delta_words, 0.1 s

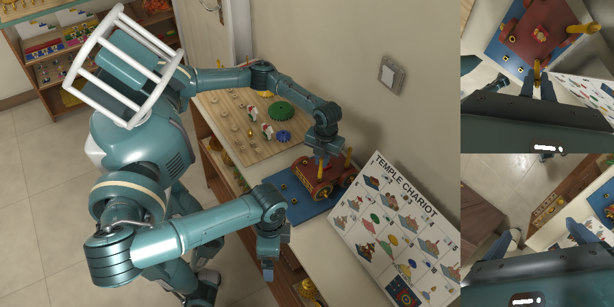R 12 893 456, 0 100 0, 11 0 99, 110. L 197 1047 841, 0 100 0, 84 0 -55, 14. Base. Camera 1238, -7 76 65, 100 9 0

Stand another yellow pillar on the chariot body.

L down 6 close 6 B500500500
